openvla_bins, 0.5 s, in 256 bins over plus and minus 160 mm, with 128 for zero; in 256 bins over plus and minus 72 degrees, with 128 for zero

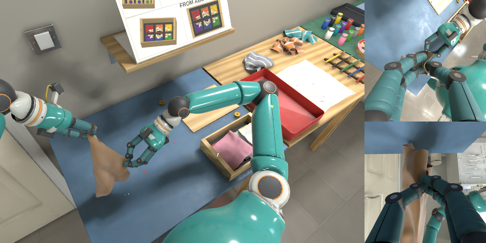R -168 128 771, -68 73 11, 61 64 -47, 0, tips 0 -3 145, 12 -1 145, -12 4 148. L -242 27 633, 40 30 87, 91 -3 -41, 0, tips 0 6 146, 12 -5 147, -12 -3 147. Base. Camera 862, 3 -63 -78

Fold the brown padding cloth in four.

142 122 128 135 133 126 0 128 128 128 128 128 128 128 128 128 131 135 128 116 114 111 0 128 128 128 128 128 128 128 128 128 128 128 128
